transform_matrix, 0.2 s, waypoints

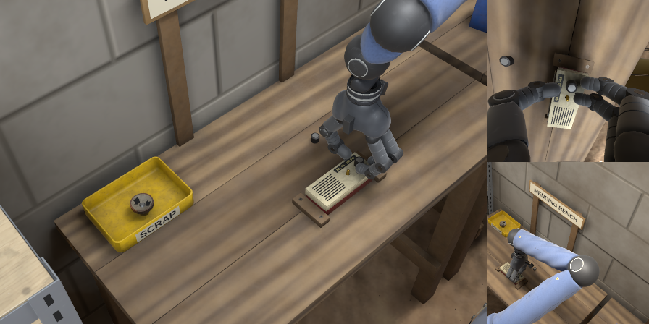R 525 -13 897, -4 -1 -100, -98 -19 4, 26, tips 0 -24 159, 15 29 160, -15 21 159. Base. Camera 43 625 1820, 52 -39 -76, -63 -78 -3
matrix: 0.192 -0.980 -0.044 0.525 -0.981 -0.192 -0.007 -0.013 -0.002 0.045 -0.999 0.897; gripper: 0.026; thumb: 0.000 -0.024 0.159; index: 0.015 0.029 0.160; middle: -0.015 0.021 0.159
base: 0.000 0.000 0.000

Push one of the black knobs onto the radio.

matrix: 0.345 -0.938 -0.028 0.522 -0.939 -0.345 -0.011 -0.012 0.000 0.030 -1.000 0.897; thumb: 0.000 -0.024 0.160; index: 0.015 0.024 0.160; middle: -0.015 0.023 0.160
